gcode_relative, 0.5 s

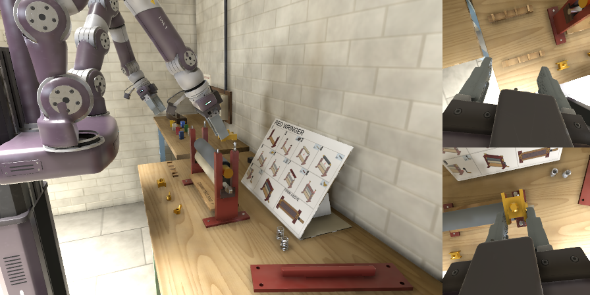R 437 -154 296, 47 1 -88, 1 -100 0, 31. L 329 399 276, 49 -23 -84, -43 -90 0, 72. Base. Camera 184 -898 499, 31 90 -30, 95 -32 -1

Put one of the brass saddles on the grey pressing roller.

T1 G91 G1 X-3.7 Y-2.7 Z-32.3 A0.1 B-1.0 C-0.3 S20.2
